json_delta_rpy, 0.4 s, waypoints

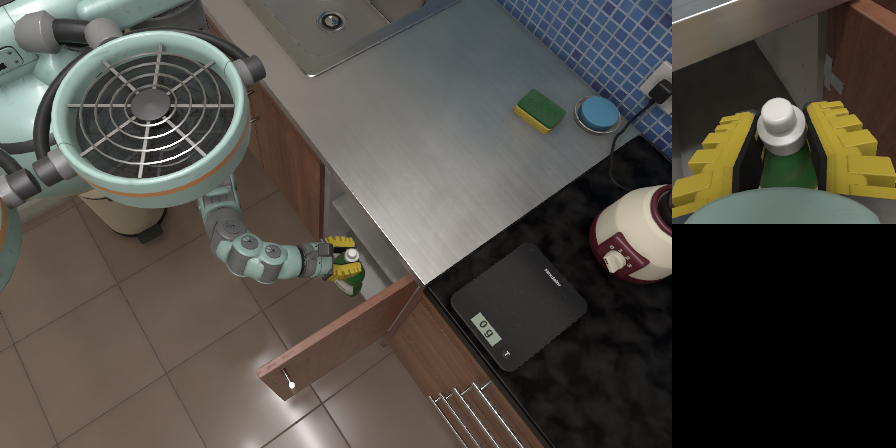R 338 -456 329, 85 -33 -41, -36 -93 0, 27. Camera 91 -697 1282, 25 31 -92, 82 -57 4

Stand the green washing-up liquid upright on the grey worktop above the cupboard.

{"arm": {"position": {"x": -22.1, "y": -29.2, "z": 153.4}, "rotation": {"roll": 0.0, "pitch": -0.4, "yaw": -1.0}, "grip": 0.05}}
